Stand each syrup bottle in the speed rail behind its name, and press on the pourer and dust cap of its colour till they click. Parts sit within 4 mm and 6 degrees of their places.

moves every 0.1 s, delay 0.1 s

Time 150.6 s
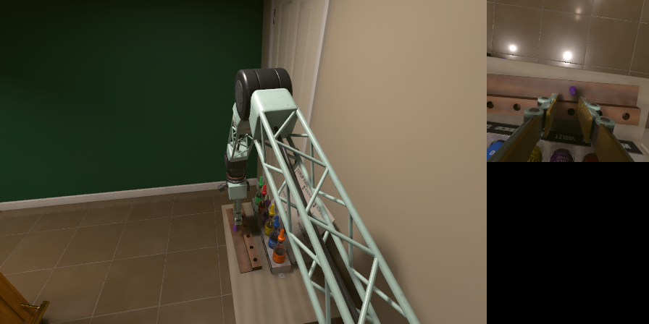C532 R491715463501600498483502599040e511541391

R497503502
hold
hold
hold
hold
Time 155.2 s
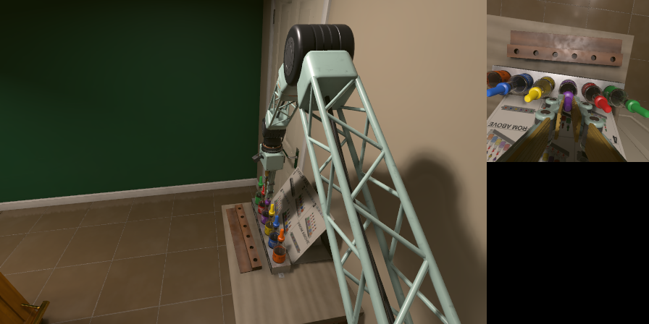C532 R530681471500600500483500599014e538517383

R500516500
R500511500
R500508500
hold
hold
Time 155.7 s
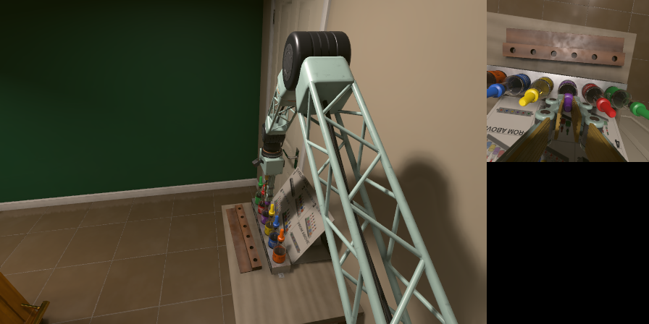C532 R530685471500600500483500599015e538520385

hold
hold
R500503500500500500525
R500499500
R500498499
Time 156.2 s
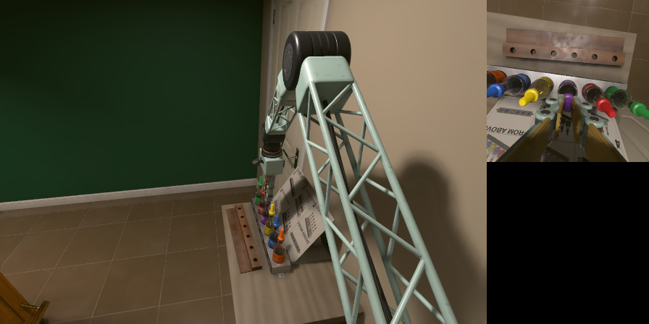C532 R530685471500600500483500599015e538520385

hold
R500499500
hold
hold
hold
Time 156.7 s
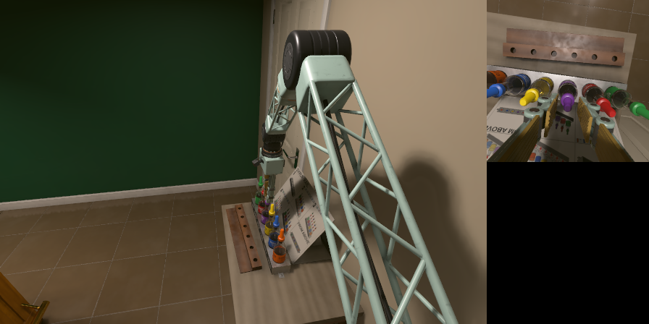C532 R530685471500600500483500599040e538520385

R489493498500500500520
R478484496
R469474495
R466468495
R467462495
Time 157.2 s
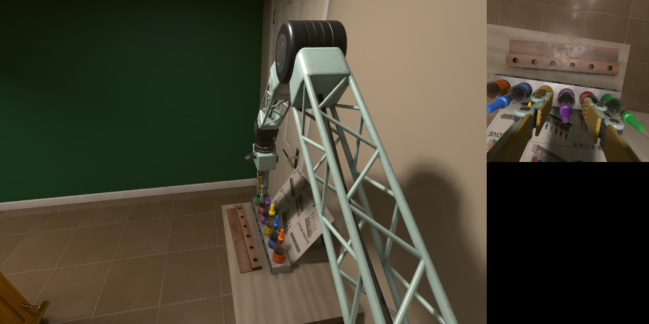C532 R522679469500600501483499599060e534516381

R470461494
R479468496
R486478498
R494488500
hold
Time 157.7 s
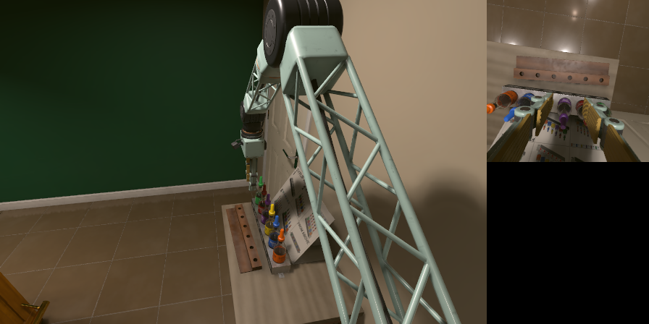C532 R509661467500600501483499599060e526506373

R500501500
hold
hold
hold
hold
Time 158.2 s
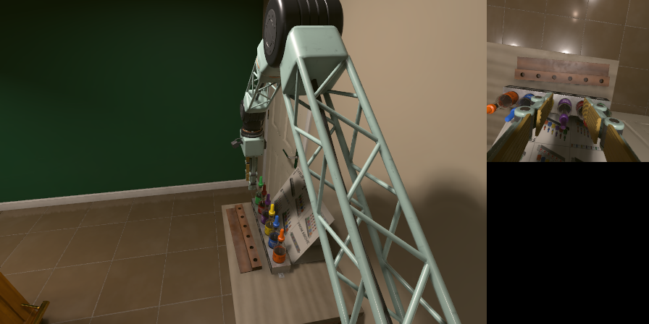C532 R508660467500600500483500599060e526506373

hold
hold
hold
hold
hold
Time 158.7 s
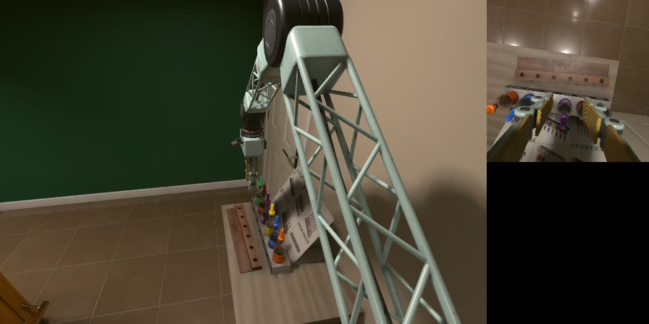C532 R508660467500600500483500599060e526506373

done
